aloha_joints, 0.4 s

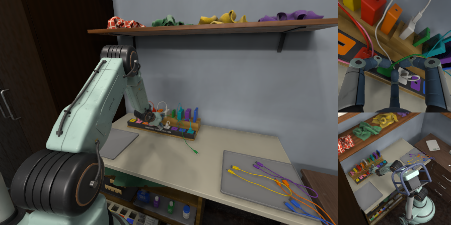R joints -13 46 100 27 -27 66, 694 118 77, 82 -1 -58, 5 -99 9, 20, tips 0 -18 132, 17 9 132, -15 9 132. Torso joints 309. Base. Camera -149 -291 551, 85 35 -40, 38 -93 0
[-0.234, 0.796, 1.743, 0.479, -0.480, 1.154, 0.14, 0.000, -0.018, 0.132, 0.017, 0.009, 0.132, -0.015, 0.009, 0.132, 0.309, 0.000, 0.000, 0.000]

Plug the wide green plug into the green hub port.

[-0.237, 0.781, 1.760, 0.483, -0.483, 1.153, 0.14, 0.000, -0.018, 0.132, 0.015, 0.009, 0.133, -0.015, 0.009, 0.132, 0.309, 0.000, 0.000, 0.000]
